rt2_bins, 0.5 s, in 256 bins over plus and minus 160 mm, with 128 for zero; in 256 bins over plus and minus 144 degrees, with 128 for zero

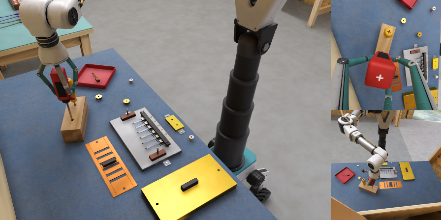R 684 -216 202, -6 -4 -100, -69 72 2, 32, tips 0 -42 197, 14 4 200, 10 6 196. Base. Camera 885 592 808, -45 -59 -67, -79 61 0

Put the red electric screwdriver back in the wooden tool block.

0 128 128 117 128 128 128 169 128 128 128 128 128 128 128 128 128 128 128 128
